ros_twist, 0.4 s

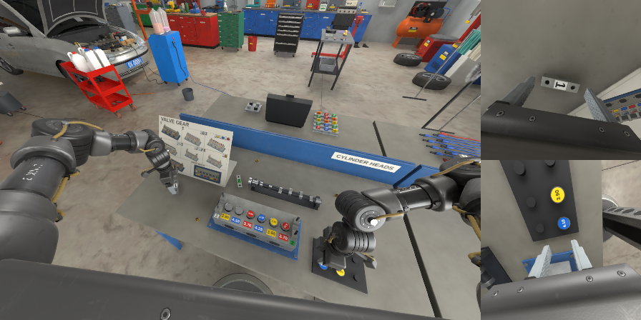R 286 -268 83, 0 0 -100, -97 23 0, 40. L 545 398 39, 0 0 -100, 93 37 0, 96. Base. Camera 129 8 738, 66 7 -75, 11 -99 0

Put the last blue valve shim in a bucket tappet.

right_twist: {linear: {x: -0.038, y: -0.048, z: -0.083}, angular: {x: 0.00, y: 0.00, z: 0.00}}
right_gripper: {position: 0.040}
left_twist: {linear: {x: 0.000, y: 0.000, z: 0.000}, angular: {x: 0.00, y: 0.00, z: 0.00}}
left_gripper: {position: 0.096}
cmd_vel: {linear: {x: 0.000, y: 0.000}, angular: {z: 0.000}}
